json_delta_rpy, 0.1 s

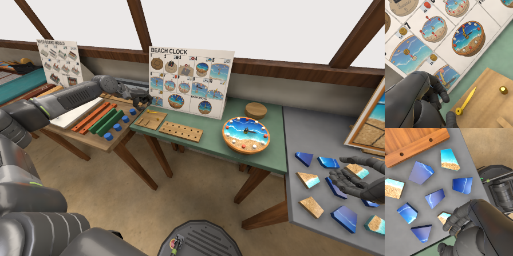R 435 -270 900, 71 34 -61, -55 -26 -79, 20, tips 15 30 125, 21 65 125, 4 65 125, -13 65 121, -27 67 109. L 555 486 816, 4 -1 -100, -96 28 -4, 8, tips 18 -31 106, 18 -63 108, 6 -43 74, -10 -40 66, -21 -39 60. Base. Camera 158 33 1252, 59 29 -75, 37 -93 -6

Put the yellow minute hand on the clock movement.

{"left": {"position": {"x": 0.6, "y": -1.7, "z": 0.6}}}
